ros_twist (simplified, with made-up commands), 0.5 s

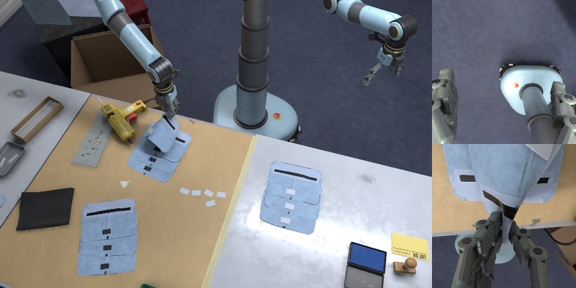R 233 -499 839, 0 0 -100, -75 -67 0, 3. L 501 241 901, 0 0 -100, 0 -100 0, 104. Camera 1112 -682 1931, -51 21 -83, 44 90 -5

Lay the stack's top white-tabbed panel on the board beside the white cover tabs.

right_twist: {linear: {x: 0.104, y: -0.025, z: 0.088}, angular: {x: 0.00, y: 0.03, z: 0.02}}
right_gripper: {position: 0.006}
left_twist: {linear: {x: 0.000, y: 0.000, z: 0.000}, angular: {x: 0.00, y: 0.00, z: 0.00}}
left_gripper: {position: 0.104}
